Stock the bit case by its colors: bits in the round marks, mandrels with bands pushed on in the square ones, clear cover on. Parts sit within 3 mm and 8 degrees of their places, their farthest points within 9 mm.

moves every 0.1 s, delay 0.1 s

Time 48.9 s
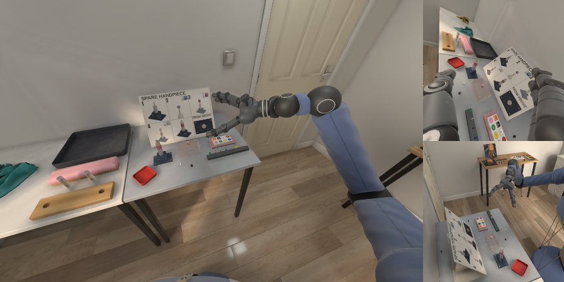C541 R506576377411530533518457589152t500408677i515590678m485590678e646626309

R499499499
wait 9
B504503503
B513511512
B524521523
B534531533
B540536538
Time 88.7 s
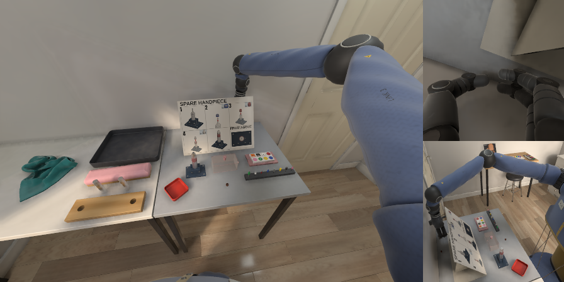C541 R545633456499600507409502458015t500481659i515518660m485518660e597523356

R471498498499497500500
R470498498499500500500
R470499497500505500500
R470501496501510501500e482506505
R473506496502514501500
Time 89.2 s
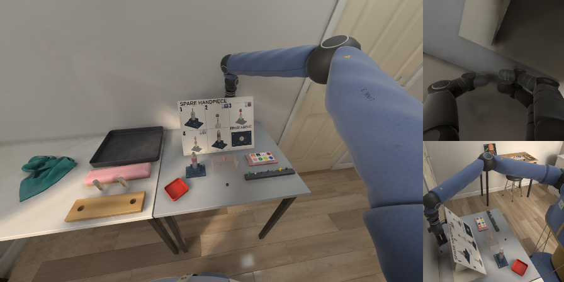C541 R530633455499600505410502455015t500481659i515518660m485518660e586524359

R476510497502515501500
R483515498501514501500
R491514500500511501500
R496510500500507501500
hold
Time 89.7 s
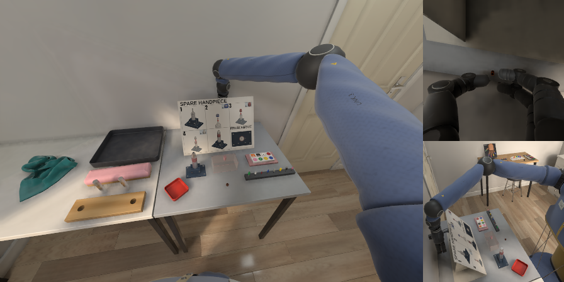C541 R520639455499600507402501478015t500481659i515518660m485518660e582529361

hold
hold
hold
hold
R500498499
R501498499
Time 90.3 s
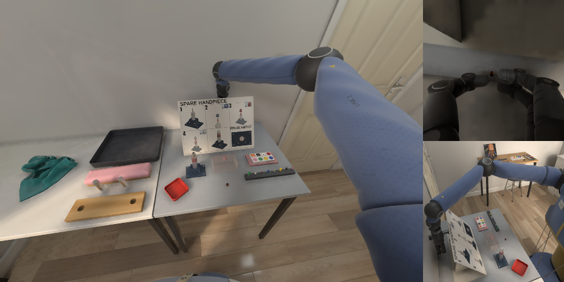C541 R520640455499600507402500481015t500481659i515518660m485518660e582530361

hold
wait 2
R499500499
R499502499500501500500
R499504499500502500500
R500505499500503500500
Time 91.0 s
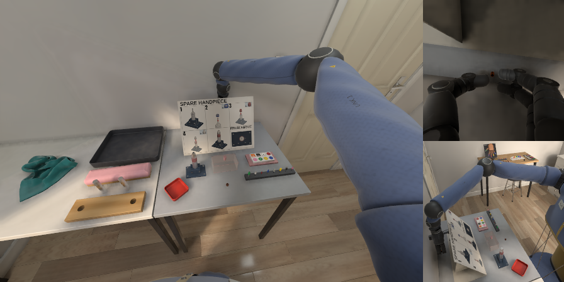C541 R520641455499600507402500481015t500481659i515518660m485518660e582531361

R500505499
R500504499500502500500
R500504499500502500500
R500505499500502500500
R500505499500502500500
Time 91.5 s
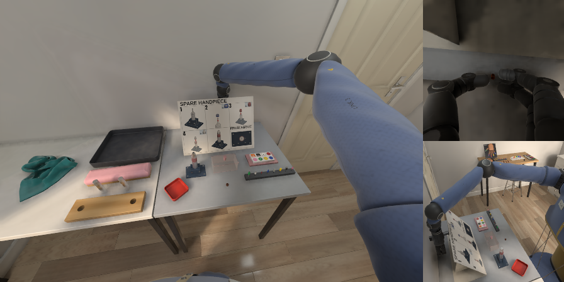C541 R521644455499600507401500485015t500481659i515518660m485518660e582533362

R499504499
R499504499
R499504499
R499504499
R499504499
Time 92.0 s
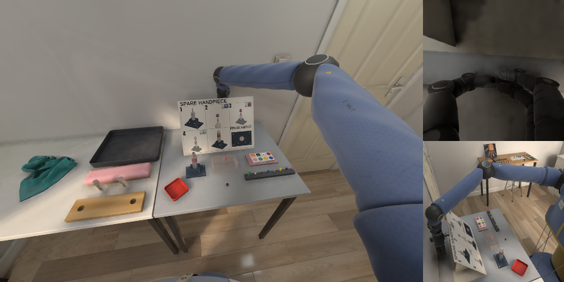C541 R521647455499600507401500487015t500481659i515518660m485518660e582535362

R499505499
R499504499
R499502499
R499501499
R499501499
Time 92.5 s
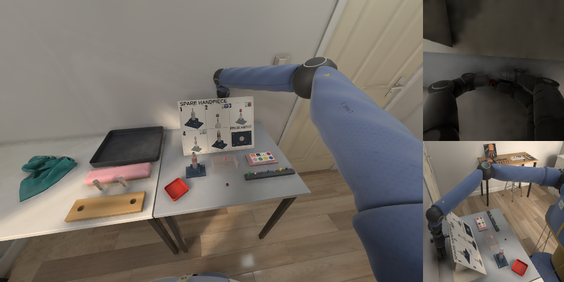C541 R521649455499600507401500487015t500481659i515518660m485518660e582537362

R499498499
hold
hold
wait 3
Rt500502500i500498500m500497500
Rt500505500i500495500m500495500
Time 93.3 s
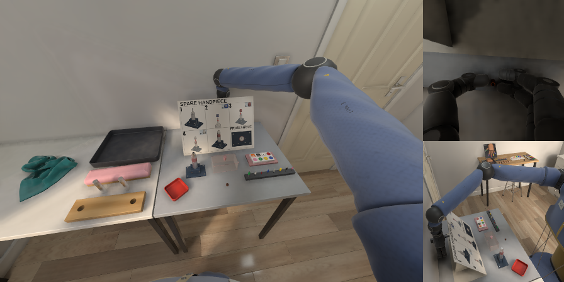C541 R521649455499600507401500487015t500481659i515518660m485518660e582537362

R499499500m500495500
Rt500504500i500495500m500495500
Rt500504500i500495500m500495500
Ri500495500m500495500
Rt500499500i500495500m500499500
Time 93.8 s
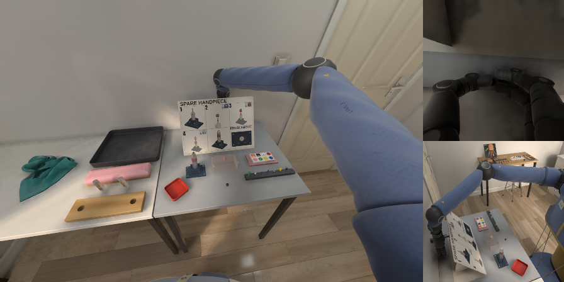C541 R521649456499600507401500487002t500487659i515511660m485511660e582537362

Rt500500499i500500499m500499499
hold
Rt500503499i500501500m500498499
hold
Ri500499500
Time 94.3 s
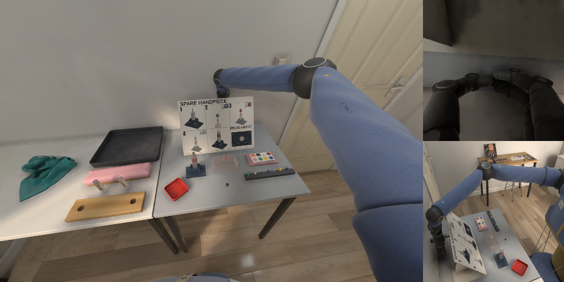C541 R521649456499600507401500487000t500487658i515509659m485510660e582537362

Rm500497499
hold
hold
R499489499t500502499
R500479499500499500500
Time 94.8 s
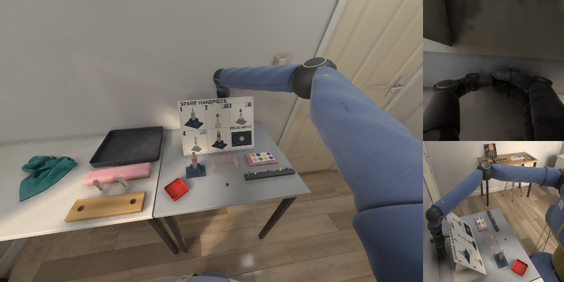C541 R521649455499600507401500487000t500487659i515509659m485510660e582537362

R500471499501496500500i500499499m500496498e498482498
R503470498501493499500t500503499e497474496
R509472499501491499500i500499500e499473495
R515477501500490499500
R523484503498490499500t500502499
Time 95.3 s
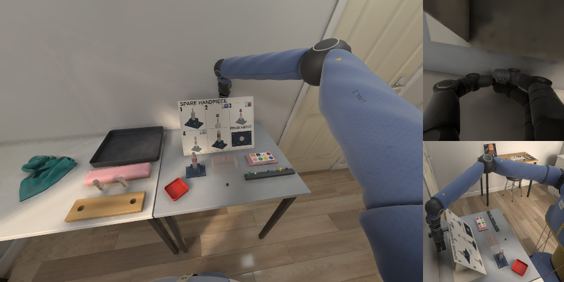C541 R524636456499600508403501476000t500488659i515508659m485510661e583525360

R526492504497491499500t500501499i500501500m500497498
R529497504498494499500
R529498503500496499500
R529497502502498500500
R529498501
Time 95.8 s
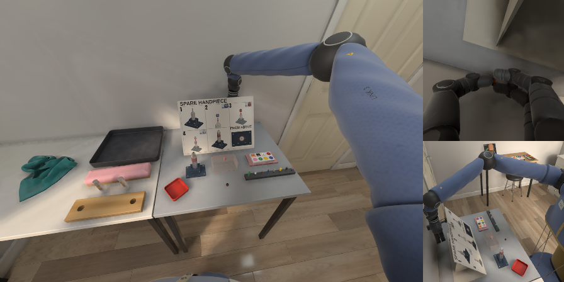C541 R538633457499600506407502464000t500487659i515509659m485510660e588522358

R529499499502501500500
R529499499502501500500e520500495
R529498500501501500500
R529498500499501500500
R529499500
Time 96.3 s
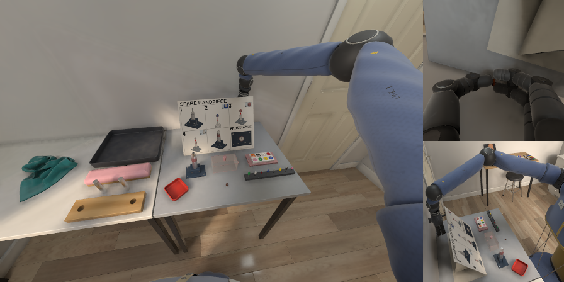C541 R553633458499600509406502465000t500487659i515509659m485510660e600521355

R529497501499501500500
R529494501499500499500
R528492501498500499500
R526488501498500499500
R525485499498499499500
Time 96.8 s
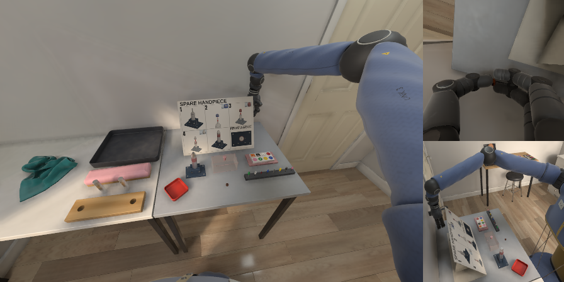C541 R569631458499600506406501466000t500487659i515509659m485510660e606521352

R525485492499497499500i500499500e509491494
R525488481500494500500
R525495466500489500500
R524501453500485500500t500502499
R521506447499483501500
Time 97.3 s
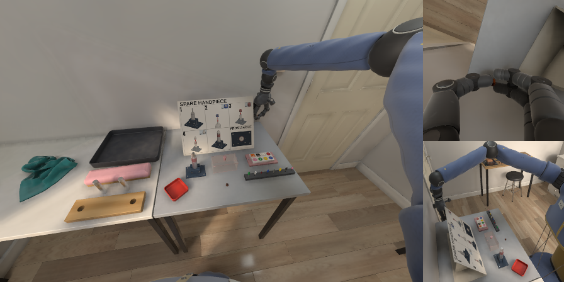C541 R582627448499600505411501455000t500487659i515508659m485510660e618515346

R518506446499484501500m500496498
R513506445499486501500
R508505443499489501500t500503499
R503503442499491500500
R500501442499494500500
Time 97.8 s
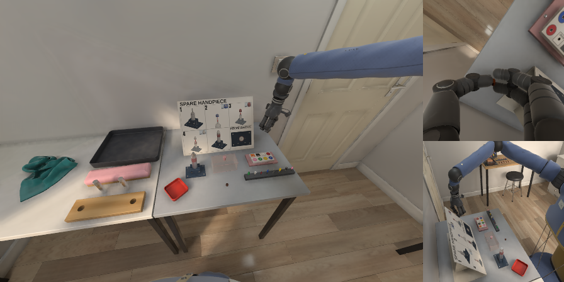C541 R589630420497600505425501434000t500488659i515508659m485510660e643512328

R496500442499495500500e530501472
R493499442499495501500e526500473
R490499443499492501500e523500475
R488499443499490500500e521501477
R486500444499487500500e518501480
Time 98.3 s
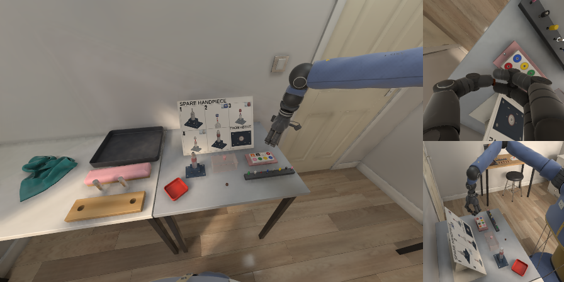C541 R586631391496600505434501425000t500488659i515508659m485510660e659511313

R484500444499485501500e516502481
R483500446499483501500e514502483
R483502448499482501500e511503486
R484503455499483501500e508503490
R486505463499486501500
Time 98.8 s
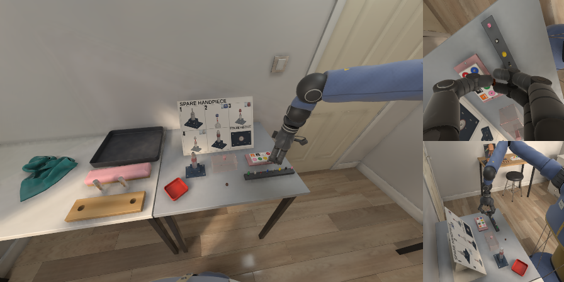C541 R578632363494600504458501409000t500488659i515508659m485510660e666511303

R490507473499490500500
R494508483499494500500
R496505492t500501499m500497498
hold
hold
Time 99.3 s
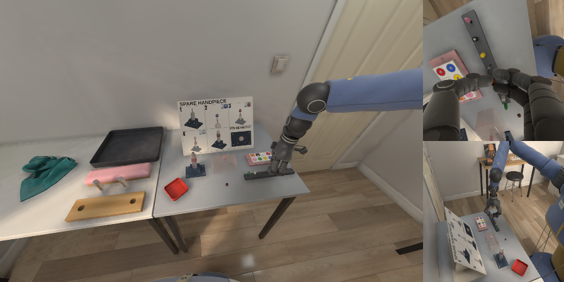C541 R574636353494600503470500405000t500488659i515508659m485510660e668513302

hold
R504499500499500502500
R509499501499500503500
R511501502500500504500
R510502502500500503500
R506504501500500502500
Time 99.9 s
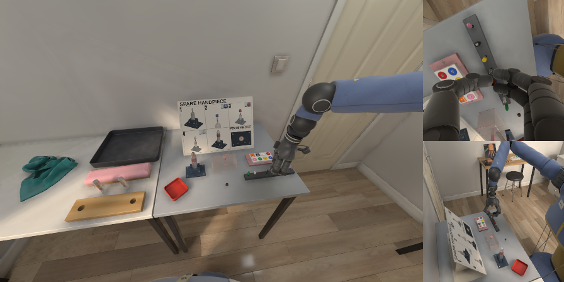C541 R577636354490599502470498405000t500487658i515508659m485510660e672516297

R503505501500500502500
hold
R500500500500500500500
hold
hold
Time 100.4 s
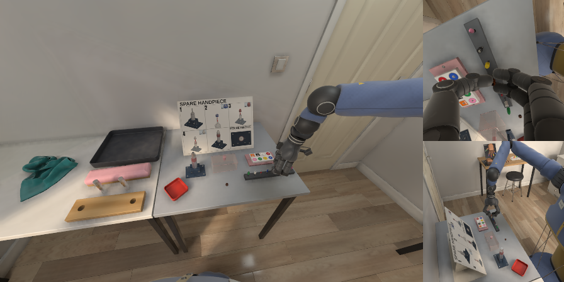C541 R579638354487599501470497405000t500487658i515508659m485510660e674519295

R499499499
R499501499
R499503499
R499503499
R499503499m500496498e500501500
